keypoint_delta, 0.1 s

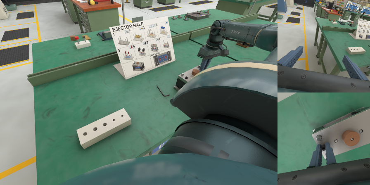R 359 396 587, 0 100 0, -92 0 -39, 12. L -450 234 -187, -19 32 93, 98 0 20, 110. Base. Head -46 45. Camera 498, 0 71 71, 100 0 0

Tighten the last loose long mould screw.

R501500500513500506486500494 L500500500 B500500500
